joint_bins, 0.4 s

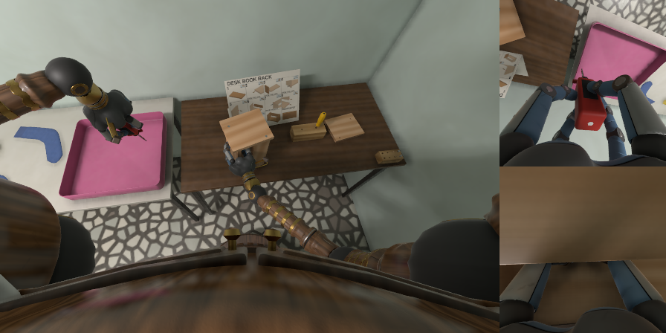R joints -81 -10 34 79 -126 -27 1, 623 99 209, 90 43 -1, -31 64 -70, 17, tips 0 -19 175, 13 -6 174, -7 18 176, -18 6 175. L joints 86 85 -102 131 64 -80 29, 537 449 458, 23 11 -97, -93 33 -18, 31, tips 0 25 176, 14 -12 172, -21 -25 176, -34 13 179. Torso joints 615. Base. Camera 98 6 1077, 42 1 -91, 2 -100 0

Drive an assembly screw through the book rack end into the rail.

163 119 102 169 214 154 81 3 128 127 129 128 131 128 131 127 126 128 124 127 128 128 128 128 128 128 128 21 128 128 128 129 129 128 128 128 128 128 128 128 128 128 128 128
